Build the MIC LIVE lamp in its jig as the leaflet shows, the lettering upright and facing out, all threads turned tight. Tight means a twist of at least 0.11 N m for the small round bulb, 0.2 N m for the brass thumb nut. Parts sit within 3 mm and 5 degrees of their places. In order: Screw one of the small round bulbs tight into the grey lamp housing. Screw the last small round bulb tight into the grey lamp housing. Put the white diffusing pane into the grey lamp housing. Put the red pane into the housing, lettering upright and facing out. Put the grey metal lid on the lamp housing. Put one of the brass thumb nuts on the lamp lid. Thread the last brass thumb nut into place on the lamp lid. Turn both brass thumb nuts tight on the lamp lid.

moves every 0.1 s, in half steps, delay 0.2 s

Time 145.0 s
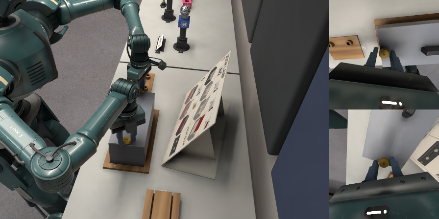C542 R481702427500600499578501563030e445654363 L487702493500600500477500403029e465637565

hold
L500500500500502500500
R500500500500522500500 L500500500500522500500e500494500
R500500500500550500500 L500500500500550500500
R500500500500578500500 L500500500500578500500
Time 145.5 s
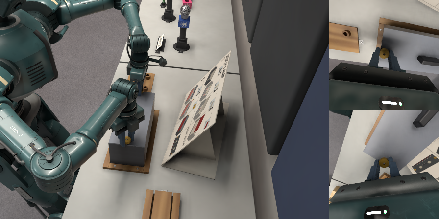C542 R481702427500600499577501564026e445653363 L487702493500600500478500402024e465637564

R500500500500600500500 L500500500500600500500
R500500500500608500500 L500500500500608498500
R500500500500610500500e500500500 L500500500500610498500e500496498
R500500500500612500500 L500500500500612500500
R500500500500612500500 L500500500500612500500
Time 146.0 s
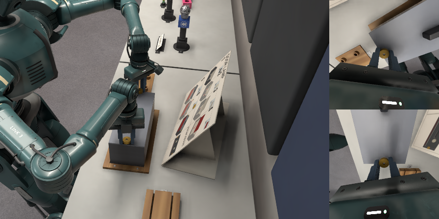C542 R481702427499600499600501491026e445654363 L487702493500600500416500446024e465637564

R502500500498612500500 L500500500500612500500
R502500500498612500500 L500500500500612500500
R502500500500612498500 L500500500500612500500e500498500
R502500500500612498500 L500500500500610500500
R502500500498612498500 L500500500500612500500
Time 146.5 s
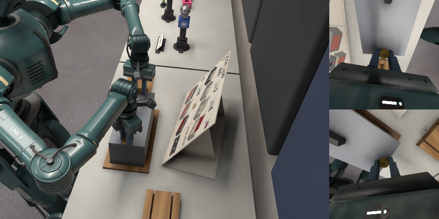C542 R481702427499600499543500410026e445656363 L487703493500600500411500546024e465638564

R502500500498612500500 L500500500500612500500
R502500500498612500500 L500500500500612500500e500498500
R502500500498610500500 L500500500500610500500
R502500500498594500500 L502500500500596500500
R502500500498576500500e502498502 L502500500500576500500
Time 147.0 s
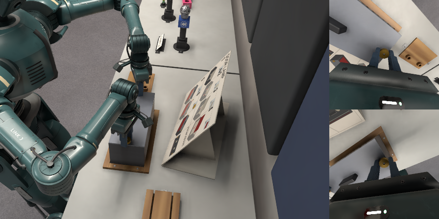C542 R481702427499600500436499423026e445658363 L487703493500600500504500600024e465638564

R502500500498546500500 L502500500500546500500
R500500500500518500500
hold
hold
R500500500500522500500
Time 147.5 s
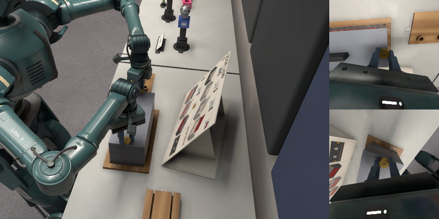C542 R481702427499600499412499452025e445658364 L487703493500600501539500592024e465639565

R500500500500542500500
R500500500500550500500
R500500500500548500500
R502500500500530500500
hold
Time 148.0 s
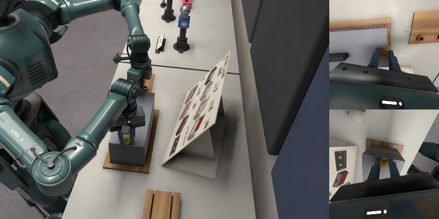C542 R481702427499600499402499479024e445659364 L487703493500600501539500592024e465639564

hold
R500500500500502500514 L500500500500502500514
hold
R500500500
hold
